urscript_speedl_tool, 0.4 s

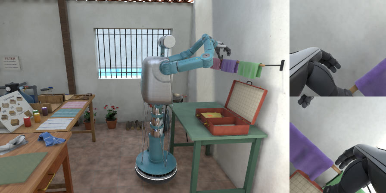R 723 72 1586, 42 91 1, 90 -42 8, 58, tips 15 10 124, 21 83 125, 4 83 126. L 786 35 1813, 42 91 1, -91 42 -8, 57, tips 15 -10 125, 21 -83 125, 4 -83 125. Base. Camera 682, 0 27 96, 100 0 0

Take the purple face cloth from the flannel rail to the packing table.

speedl(in_tool([0.117, 0.077, 0.066, 0.07, -0.05, 0.00]), a=5) # right
rq_move(100) # right
set_thumb([0.000, 0.000, 0.000]) # right
set_index([0.000, 0.000, 0.000]) # right
set_middle([0.000, 0.000, 0.000]) # right
speedl(in_tool([0.016, -0.031, 0.061, -0.07, 0.03, 0.02]), a=5) # left
rq_move(101) # left
set_thumb([0.000, 0.000, 0.000]) # left
set_index([0.000, 0.000, 0.000]) # left
set_middle([0.000, 0.000, 0.000]) # left
set_base([0.000, 0.000, 0.000])
